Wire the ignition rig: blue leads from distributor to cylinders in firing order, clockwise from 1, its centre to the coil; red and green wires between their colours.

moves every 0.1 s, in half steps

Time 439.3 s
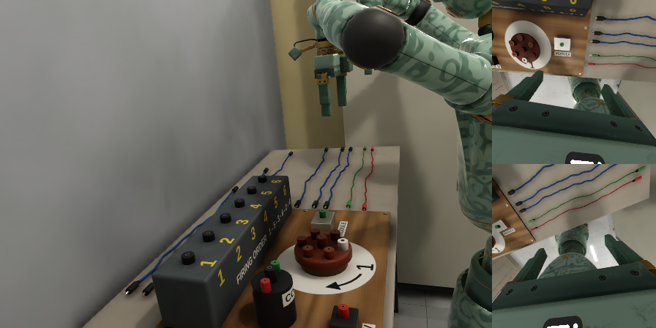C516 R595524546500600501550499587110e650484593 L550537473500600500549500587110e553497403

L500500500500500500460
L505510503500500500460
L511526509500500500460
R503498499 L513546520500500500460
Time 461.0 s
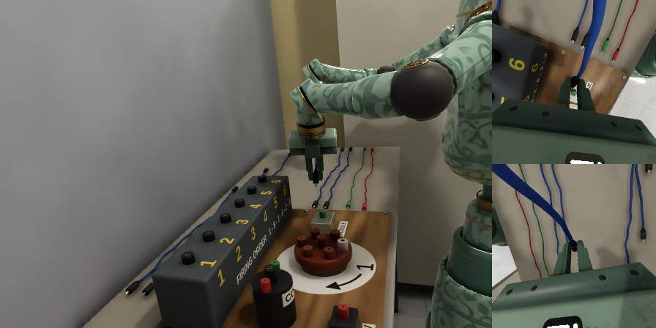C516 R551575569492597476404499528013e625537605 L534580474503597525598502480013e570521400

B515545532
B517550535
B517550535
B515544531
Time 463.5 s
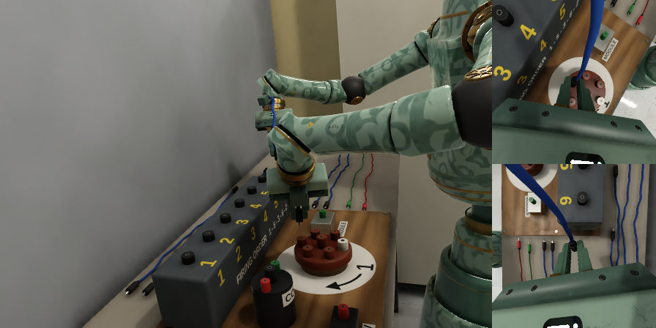C516 R513571508493587451401500514013e583538561 L519582429502587550600500496013e572520356

R455478414468500505500 L503502492533498497500
R461480425472500506500 L500500493527498498500
R467484441477502506500 L502500494522498500500
R476488460483502504500 L502500497516498498500
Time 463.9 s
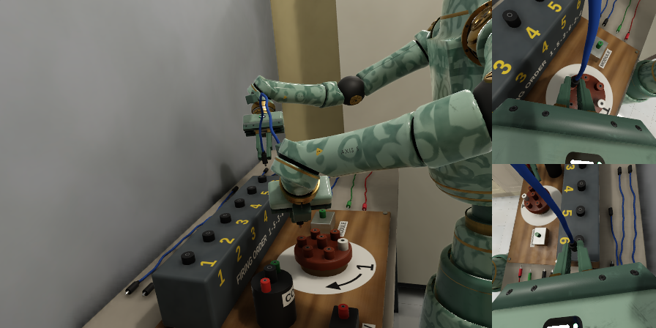C516 R504567491491574433401500514013e579536549 L519582428502574567600500497013e576520353

R486490474489500502500 L503500499508500498500
R494494487 L502498501504500500500
hold
L502498501500500500500
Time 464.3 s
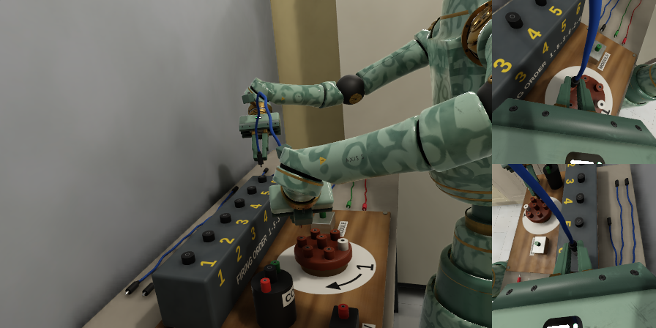C516 R502566488490571430401500514013e578535545 L519582428502571571600500498013e577521353

hold
R500500500
hold
L502500501
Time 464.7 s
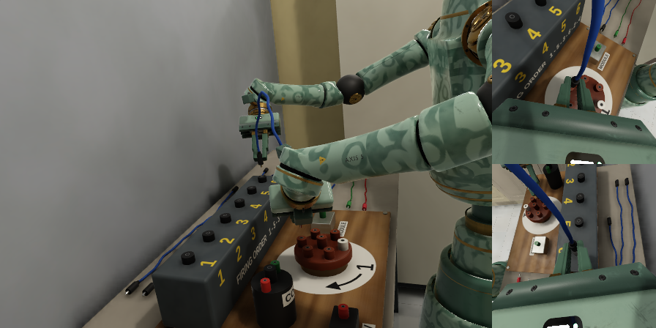C516 R502566488490571430401500514013e578535545 L519582428502571571600500498013e577521353

R500504500 L502506501
R500512500 L501514503
R500518500 L499518502
R500518500 L499518502
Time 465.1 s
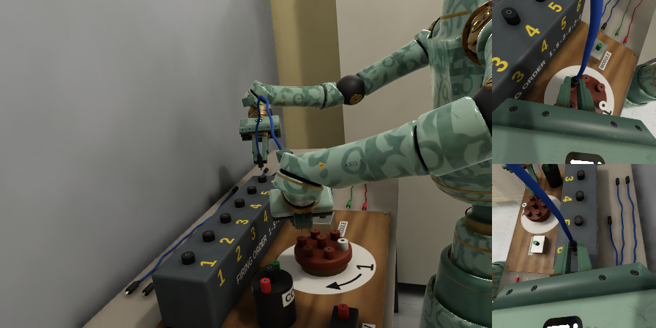C516 R502569488490571430401500514013e578536545 L519585428502571571600499498013e576522354

R500514500 L500516500
R500510500 L502512501
R500510500 L502510501
R502510501 L500510500
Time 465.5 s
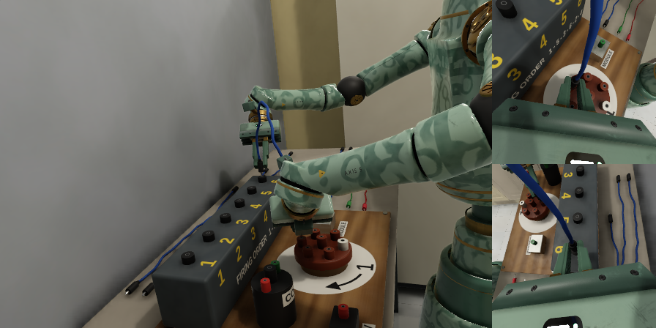C516 R502571488490571430401500514013e578536544 L519588428502571571600500498013e576524354

R502510501 L500512500
R501510503 L503516499
R500510500 L503522499498500499500
L501528498
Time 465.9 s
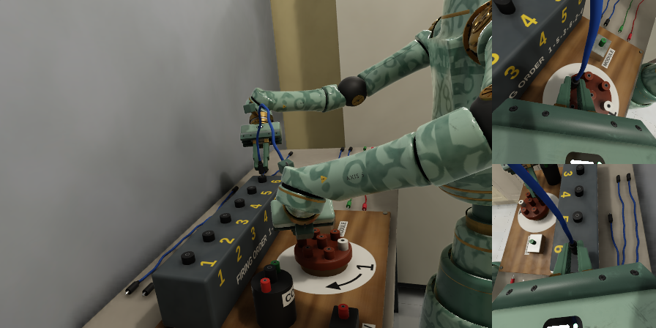C516 R502572488490570429401499514013e578537543 L519589428501570571600500498013e576525355

R499510502502500497500 L500532500
L500538500
L500532500
L501532498
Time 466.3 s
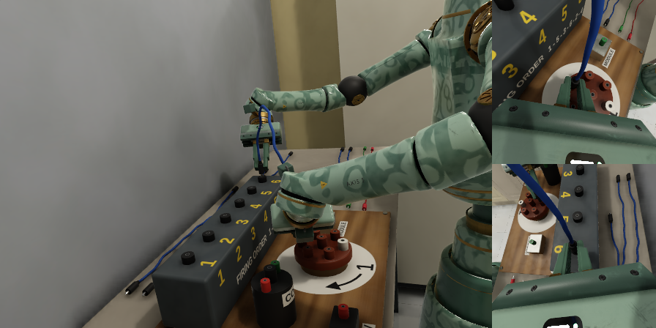C516 R502573488490570429401499514013e578536543 L519591428502569572600499498013e575526355

hold
hold
R500516500 L500522500
R500520500 L500512500
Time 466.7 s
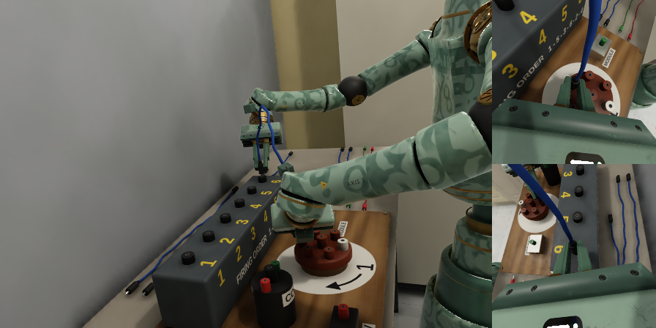C516 R502573487490570429401499514013e578536543 L519591428502569572600500498013e576526355

R499526502 L500504500
R501530503 L500498500
R500532504 L500496500
R500536504
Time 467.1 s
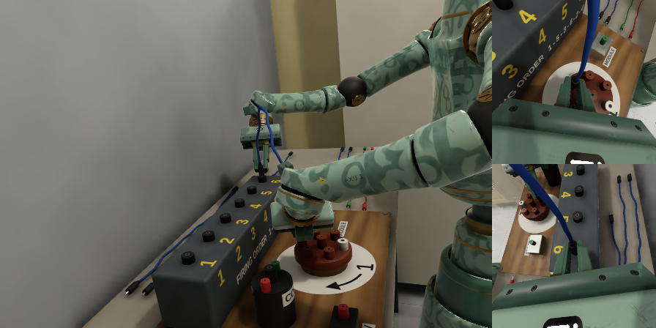C516 R502574487490569428401500513013e578537543 L519591428502571570600500498013e575526355

R500536504
hold
hold
R501528503503502499500
R499528502500502500500
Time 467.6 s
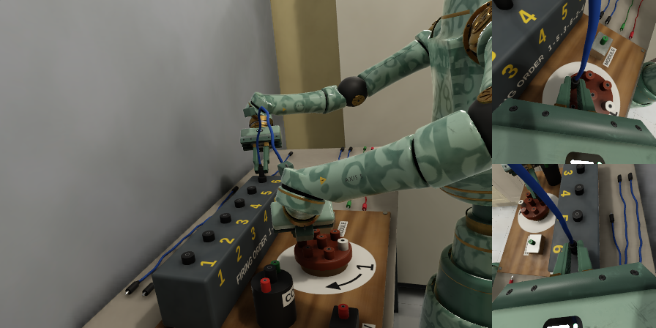C516 R502575487490569428401500513013e578537542 L519591428502571570600500498013e575526355

R501528503490502501500
R501528506484502502500
R500528504496502500500
R500530504509502497500
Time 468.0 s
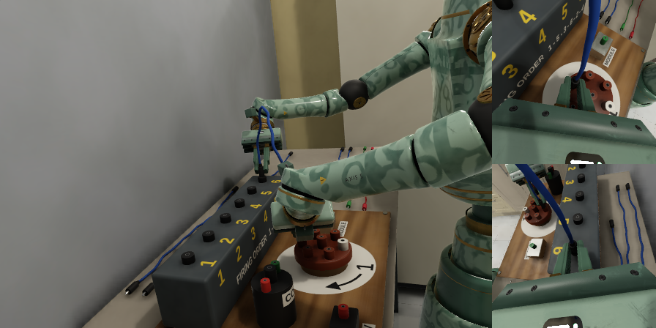C516 R502575487489561421401500514013e579539543 L519591428502571570600500498013e575526355

L501496498
R501530503510500499500
hold
hold
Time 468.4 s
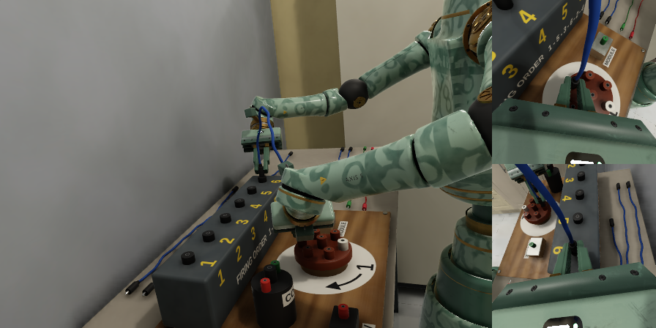C516 R502575487489563423401500513013e579539543 L519591428501571570600500498013e576525355

hold
R500520504
R501512503
R501504503
R501498503
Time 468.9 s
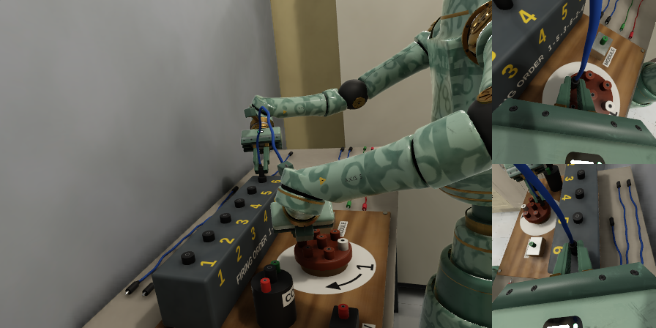C516 R502575487490564424401500514013e579539543 L519591428502571570600499498013e576525355

hold
R501496503
hold
hold
R501498503500500500510 L501498498500500500510
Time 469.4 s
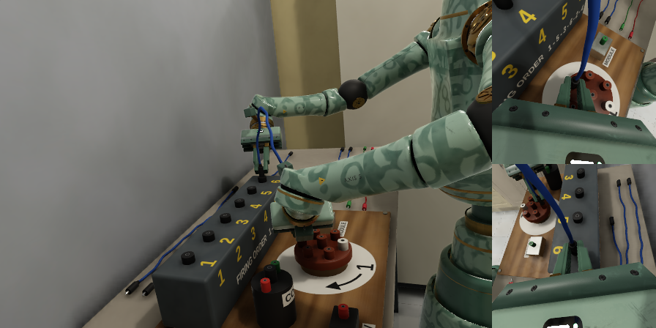C516 R502575487490565425401500514013e579539543 L519591428502571570600499498013e576525355

R501498506500500500508 L501498498500500500508
R503494509 L500494493
R503488514 L500486486
R505478525 L501472472
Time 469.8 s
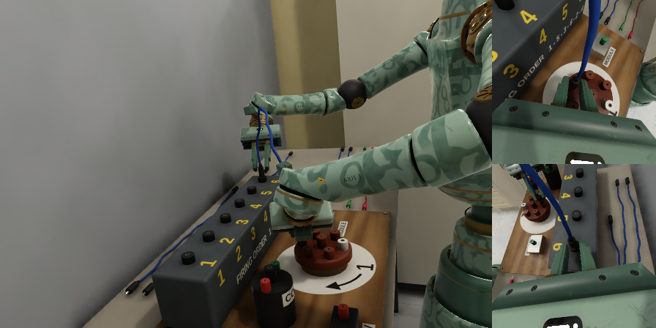C516 R502573490490565425401500514021e579539545 L519589427502571571600499498021e576525355

R508468531 L502460461497500501500
R511468538508500498500 L497460467492502502500
R511470543517500496500 L492456476484502502500
R515476550524500496500 L484452487479504503500
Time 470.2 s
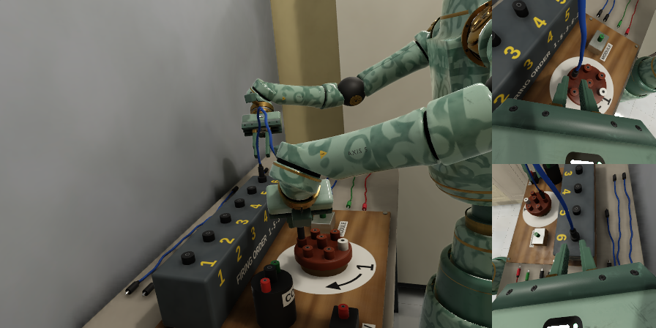C516 R504566499490571431401500514021e580537551 L518580420502577564600500497021e578519352

R522484557531498496500 L479450496473506504500
R526494562534498496500 L475450505469506504500
R529502566534498496500 L473454509468504505500
R533510571534498496500 L474460511468504505500
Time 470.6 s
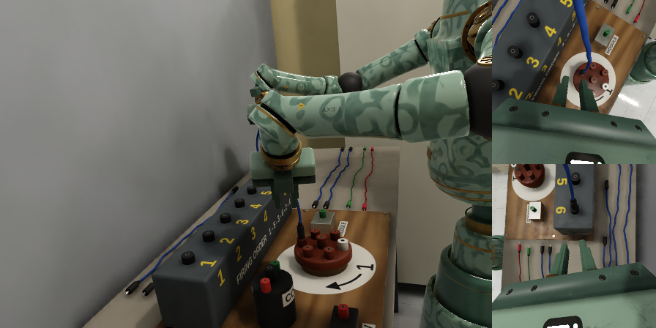C516 R509565513493587451401499513021e581535560 L512569421501589545600503493021e572517355

R533514571532500495500 L476466511470504507500
R529514566529500495500 L481474507472504506500
R524514558527498496500 L486480503476504504500
R520512544519498496500 L491488499482502502500e476488518
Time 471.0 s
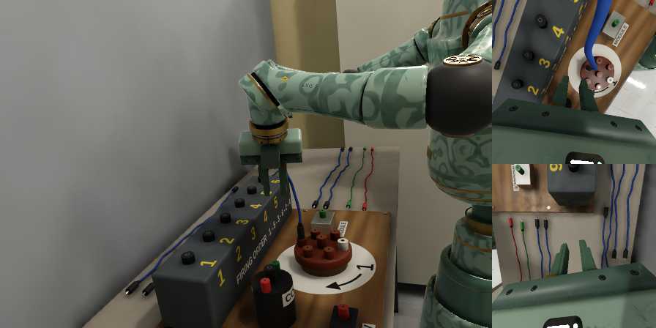C516 R515569527495595470401499513021e584533568 L508564422499596526599504489021e564517361

R514508530514500497500 L496494500487502501500
R508504517
hold
hold
R501498498
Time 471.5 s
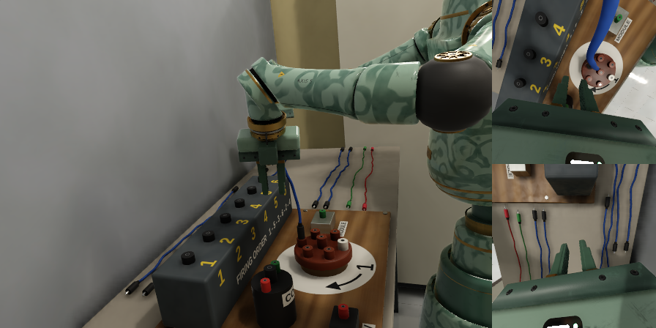C516 R516569530496597474401499513021e585533570 L507564422499597523599504488021e563515362

hold
hold
hold
L503500499
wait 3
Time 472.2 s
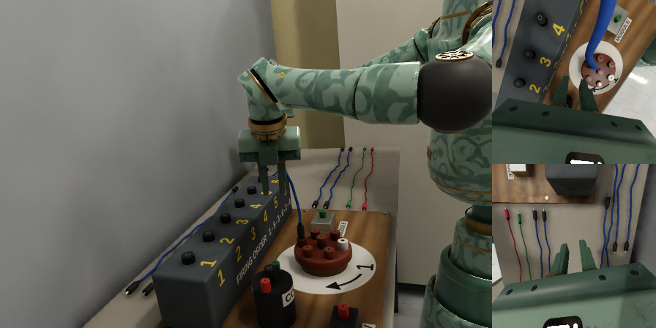C516 R516569530496597474401499513021e585533570 L508564422499597523599504488021e563515362

B501501499
B503505498
B507512496
B511518493
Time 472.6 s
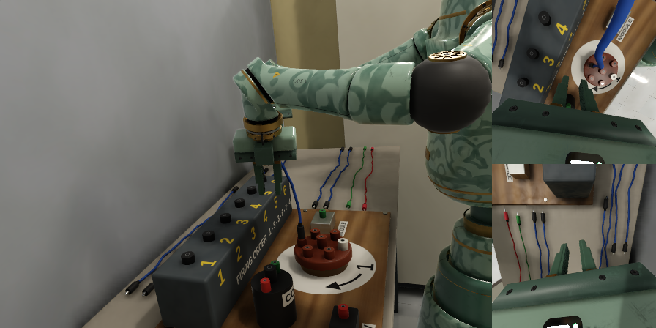C516 R514569529496596474401499514021e583533569 L505563421499597523599504487021e560515361

B514523491
B516528489
B519532487
B522535486
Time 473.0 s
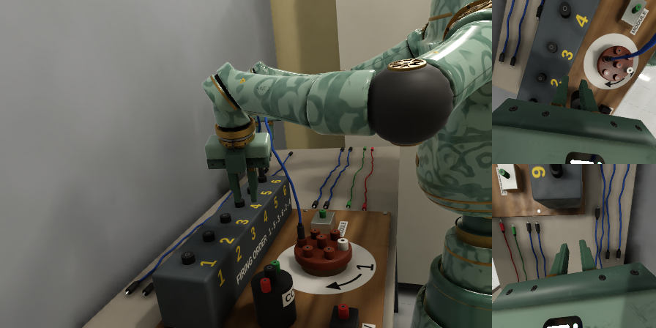C516 R505569523495597474401499517021e577533561 L492564415499597523599504484021e546515354

B523538485
B524539484
B525540484
L502498501 B525540484
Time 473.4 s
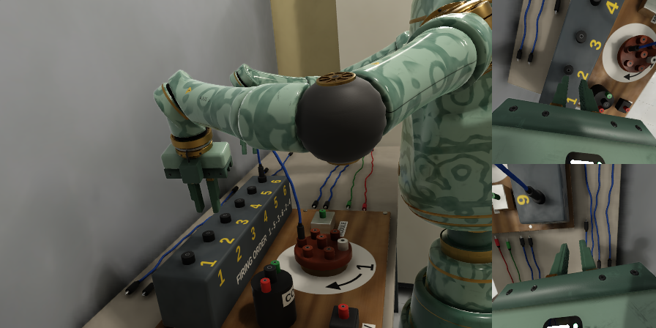C516 R492569516494597475402499522021e566533551 L474564409501597523598504479021e525515346

B524539484
B522537485
B520534486
B518530488
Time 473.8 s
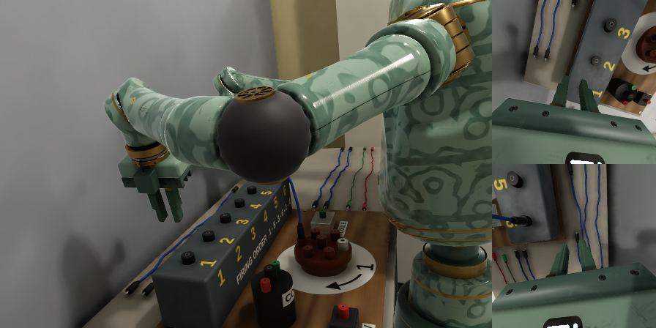C516 R481569510493597475404499526021e555533542 L457564405502597523597504474021e506515339

B516526490
B513521492
B509515494
B505509496
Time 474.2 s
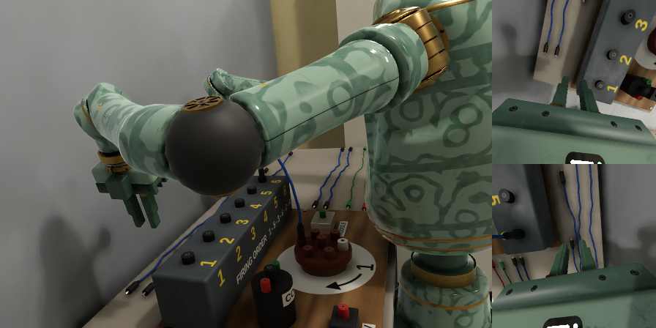C516 R474569508492597475404500528021e549533536 L448564402502597523596504472021e494515335

hold
hold
hold
hold
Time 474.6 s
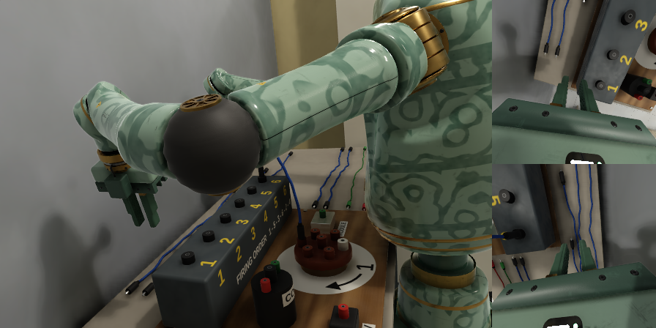C516 R474569508492597475404499529021e549533536 L448564403502597523596504472021e493515335

hold
R503504507506500499509 L497508505494500501509
R504512517512500496500 L491516511488502504500
R504518527519500493500 L485524516483504508500
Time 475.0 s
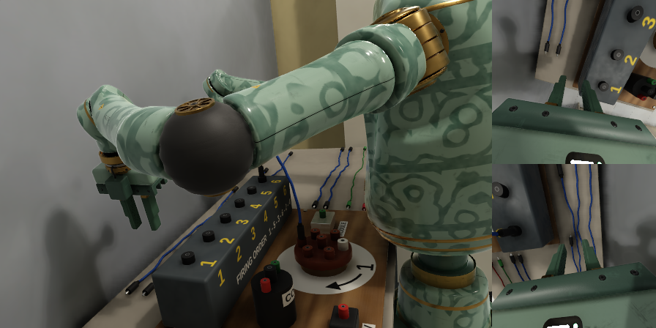C516 R475571510494598481404500528030e548532536 L447566404500599517596505471030e491516337

R505524532523500494500 L481532521477504509500
R506528535529498492500 L479540525472504510500
R507532540533498490500 L478542526469504511500
R509532541533500490500 L480542527469504511500
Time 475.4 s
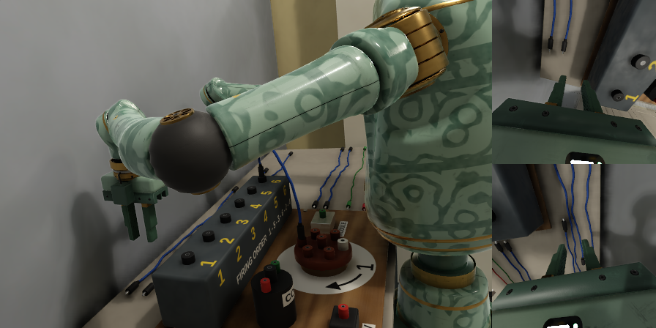C516 R476577517500600500404500527030e547532534 L442574409495600498594505467030e485520349

R509532541533500490500 L483542527468504513500
R510530540534500491500 L484540528468504513500
R510530540534498491500 L486538529471504512500
R510532540533498490500 L489538528471506512500
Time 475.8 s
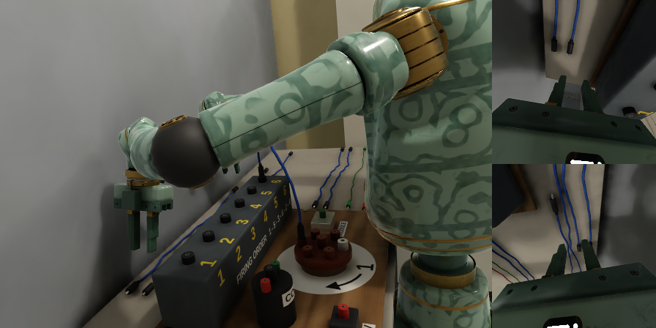C516 R478585528507596528404500526030e545532531 L438584416485595473593504463030e480524365

R509532537533500490500 L492538528468506513500
R511530538533500490500 L495536530468504513500
R511530538534498491500 L499534531469504511500
R512532536531498492500 L501532532469506511500
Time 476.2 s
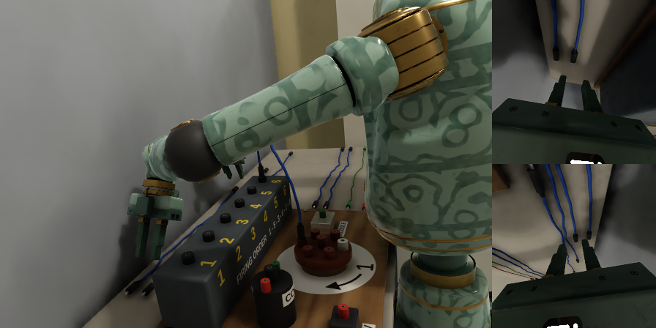C516 R480592536514585552403500526030e543535526 L437592422476584451591502458030e480528383

R510530533530500491500 L504530531471506512500
R509526530526500493500 L508526529476504511500
R509522523522498495500 L508522524481502507500
R508518517517498496500 L508516517487502506500
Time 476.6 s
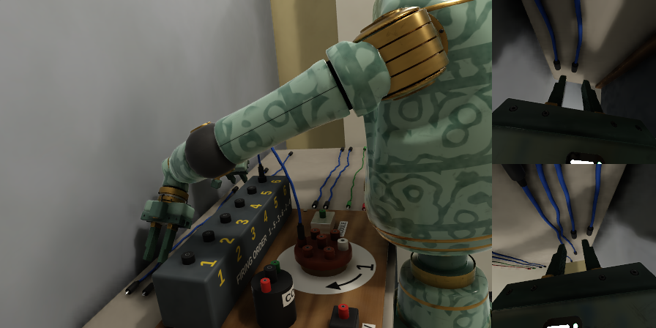C516 R482598542517573566403500525030e541537520 L438598428470572438590500456030e484533400

R505512510508500498500 L509510513491502503500
R502504504503500499500
L502500501
L500500500
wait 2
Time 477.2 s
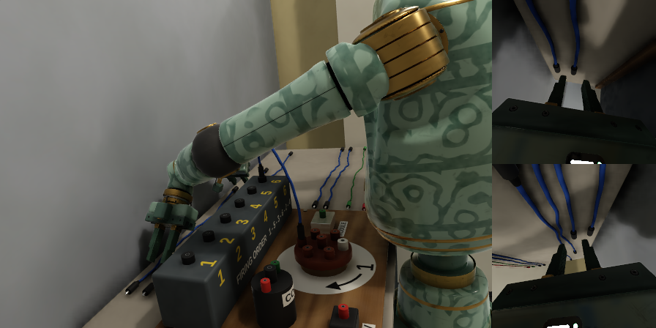C516 R482599543518571568403500525030e541538519 L438599429468570436589500455030e486534404

R506506516500500500497 L493506486
R510514533 L485512471
R512524544 L481522464
R514530545502502501500 L479530463
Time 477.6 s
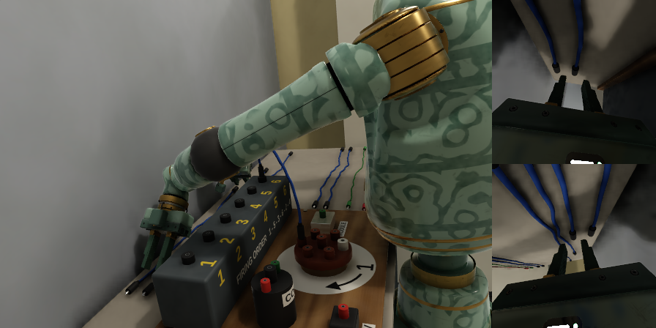C516 R484602549518571568403500525027e542539521 L435602424469570436589500455030e485535401

R510534533 L484534473
R505532515 L493532486
R501526506 L498524496
R500518500 L501518498
